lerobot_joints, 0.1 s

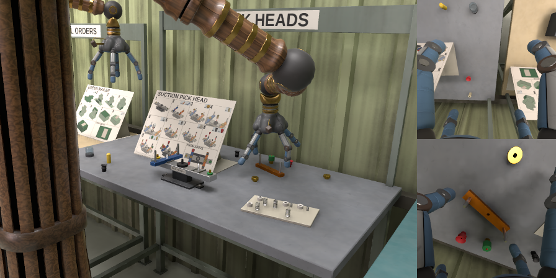R joints 46 61 -97 85 57 -78 -29, 730 -257 60, 9 -3 -100, 31 95 0, 158, tips 0 -89 179, 144 0 159, 0 89 179, -146 0 157. L joints 79 96 -100 115 91 -78 -7, 566 470 318, 0 0 -100, -73 68 0, 195, tips 0 110 179, 110 0 179, 0 -109 179, -110 0 179. Torso joints 532. Base. Camera -524 -940 507, 76 60 -26, 63 -78 3
{"right_j1.pos": 46.4, "right_j2.pos": 61.1, "right_j3.pos": -97.5, "right_j4.pos": 84.6, "right_j5.pos": 56.6, "right_j6.pos": -78.3, "right_j7.pos": -28.5, "right_grip.pos": 81, "right_thumb_x.pos": 0.0, "right_thumb_y.pos": -89.4, "right_thumb_z.pos": 179.2, "right_index_x.pos": 144.0, "right_index_y.pos": 0.0, "right_index_z.pos": 159.4, "right_middle_x.pos": -0.3, "right_middle_y.pos": 88.5, "right_middle_z.pos": 179.2, "right_ring_x.pos": -146.2, "right_ring_y.pos": 0.2, "right_ring_z.pos": 157.2, "left_j1.pos": 78.8, "left_j2.pos": 95.6, "left_j3.pos": -100.2, "left_j4.pos": 114.9, "left_j5.pos": 90.7, "left_j6.pos": -78.2, "left_j7.pos": -7.3, "left_grip.pos": 100, "left_thumb_x.pos": 0.0, "left_thumb_y.pos": 109.7, "left_thumb_z.pos": 178.9, "left_index_x.pos": 109.9, "left_index_y.pos": 0.0, "left_index_z.pos": 178.9, "left_middle_x.pos": 0.0, "left_middle_y.pos": -109.4, "left_middle_z.pos": 179.0, "left_ring_x.pos": -109.8, "left_ring_y.pos": 0.0, "left_ring_z.pos": 178.8, "t1.pos": 531.8, "forward.pos": 0.0, "left.pos": 0.0, "turn_left.pos": 0.0}

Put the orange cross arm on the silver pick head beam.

{"right_j1.pos": 45.8, "right_j2.pos": 60.2, "right_j3.pos": -98.6, "right_j4.pos": 82.6, "right_j5.pos": 55.9, "right_j6.pos": -76.2, "right_j7.pos": -28.8, "right_grip.pos": 81, "right_thumb_x.pos": 0.0, "right_thumb_y.pos": -89.5, "right_thumb_z.pos": 179.2, "right_index_x.pos": 146.0, "right_index_y.pos": 0.0, "right_index_z.pos": 157.6, "right_middle_x.pos": -0.3, "right_middle_y.pos": 88.9, "right_middle_z.pos": 179.1, "right_ring_x.pos": -146.8, "right_ring_y.pos": 0.2, "right_ring_z.pos": 156.6, "left_j1.pos": 78.8, "left_j2.pos": 95.6, "left_j3.pos": -100.2, "left_j4.pos": 114.9, "left_j5.pos": 90.6, "left_j6.pos": -78.2, "left_j7.pos": -7.3, "left_grip.pos": 100, "left_thumb_x.pos": 0.0, "left_thumb_y.pos": 109.7, "left_thumb_z.pos": 178.9, "left_index_x.pos": 110.3, "left_index_y.pos": 0.0, "left_index_z.pos": 178.7, "left_middle_x.pos": 0.0, "left_middle_y.pos": -109.8, "left_middle_z.pos": 178.8, "left_ring_x.pos": -109.8, "left_ring_y.pos": 0.0, "left_ring_z.pos": 178.8, "t1.pos": 532.0, "forward.pos": 0.1, "left.pos": 0.0, "turn_left.pos": 0.0}
